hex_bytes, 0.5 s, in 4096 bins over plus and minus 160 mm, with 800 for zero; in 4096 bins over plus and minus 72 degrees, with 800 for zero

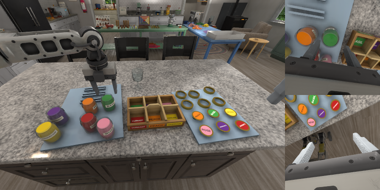R 375 178 179, 0 100 0, 99 0 -16, 110. L -156 302 363, 0 100 1, 99 0 10, 67. Base. Head 9 42. Camera 426, 0 67 75, 100 0 0

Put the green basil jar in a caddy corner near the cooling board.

80080080080080080000080F7C1804800800800645800800800800800
